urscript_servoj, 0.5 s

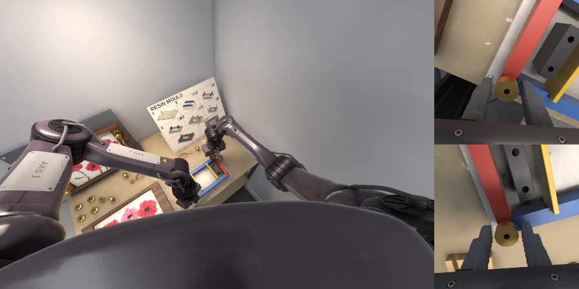R joints 34 5 -39 58 -73 -65 87, 487 -39 63, 0 1 -100, -30 95 0, 34. L joints 74 22 -129 110 -51 -28 -135, 272 90 63, 0 0 -100, 79 -62 0, 34. Torso joints 945. Base. Camera 124 -8 790, 51 -7 -86, -13 -99 0
servoj([0.5887, 0.0806, -0.6778, 1.0097, -1.2806, -1.1392, 1.5141]) # right
rq_move(176) # right
servoj([1.2965, 0.3881, -2.2433, 1.9187, -0.8901, -0.4928, -2.3630]) # left
rq_move(176) # left
set_torso([0.945])
set_base([0.000, 0.000, 0.0000])

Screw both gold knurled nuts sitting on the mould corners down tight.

servoj([0.7415, 0.1480, -0.9791, 0.9927, -1.3140, -0.8743, 0.6360]) # right
servoj([1.1140, 0.5031, -2.0174, 1.8984, -1.0345, -0.5893, -1.3912]) # left
set_base([0.000, 0.000, -0.0001])
